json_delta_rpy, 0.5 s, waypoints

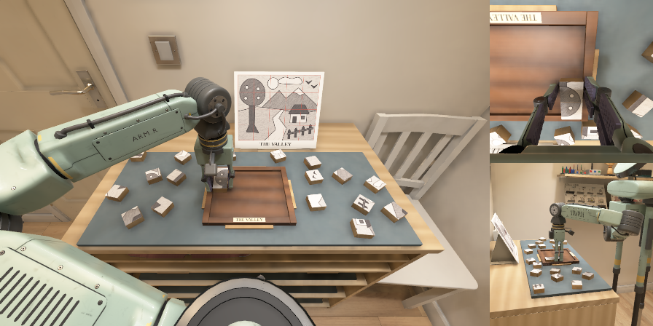R 582 70 49, 0 0 -100, 0 100 0, 46. Base. Head 0 45. Camera 237 0 467, 71 0 -70, 0 -100 0

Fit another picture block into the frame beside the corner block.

{"arm": {"position": {"x": 9.9, "y": -0.9, "z": 20.6}, "rotation": {"roll": 0.0, "pitch": 0.0, "yaw": -5.0}}, "head": {"pan": -0.1, "tilt": 0.1}}
